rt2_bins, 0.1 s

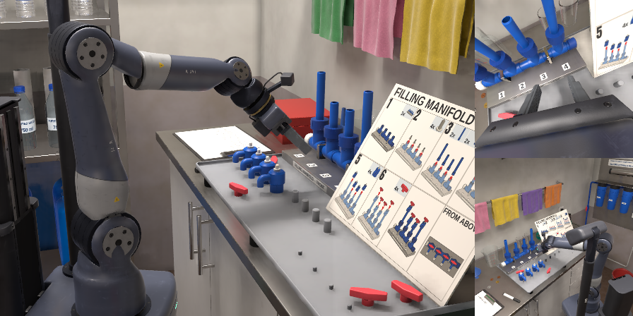R 438 252 161, 68 20 -71, 28 -96 0, 55. Base. Camera 473 -1126 580, -12 94 -31, 99 13 -1

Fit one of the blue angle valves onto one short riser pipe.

0 115 128 123 125 136 135 127 128 128 128
